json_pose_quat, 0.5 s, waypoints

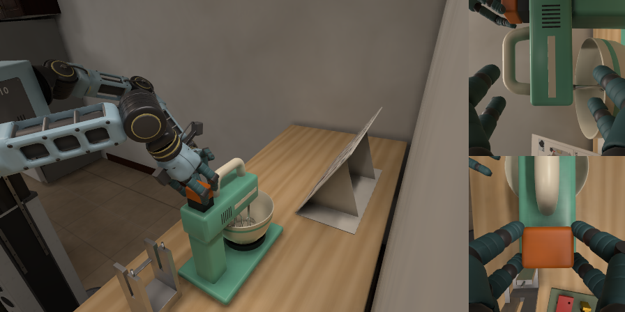R 620 38 286, 12 40 -91, 96 -29 0, 42, tips 19 -28 130, 19 30 131, -19 30 131, -19 -29 131. L 552 220 205, 70 -72 4, 3 -2 -100, 88, tips 19 52 131, 19 -53 131, -19 -52 131, -19 53 131. Base. Camera 880 -399 625, -32 82 -47, 94 32 -8
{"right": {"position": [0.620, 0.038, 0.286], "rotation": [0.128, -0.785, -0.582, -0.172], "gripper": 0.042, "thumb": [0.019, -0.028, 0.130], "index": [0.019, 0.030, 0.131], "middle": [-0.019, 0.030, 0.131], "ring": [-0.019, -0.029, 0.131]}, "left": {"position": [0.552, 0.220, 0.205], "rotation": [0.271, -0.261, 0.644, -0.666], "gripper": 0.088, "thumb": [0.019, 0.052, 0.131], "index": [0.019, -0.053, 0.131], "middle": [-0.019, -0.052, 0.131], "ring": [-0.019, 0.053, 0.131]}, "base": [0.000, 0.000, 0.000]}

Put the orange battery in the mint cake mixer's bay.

{"right": {"position": [0.620, 0.038, 0.266], "gripper": 0.028, "thumb": [0.019, -0.029, 0.130], "index": [0.019, 0.031, 0.131], "middle": [-0.019, 0.031, 0.131], "ring": [-0.019, -0.030, 0.131]}, "left": {"position": [0.552, 0.219, 0.205], "index": [0.019, -0.052, 0.131]}}
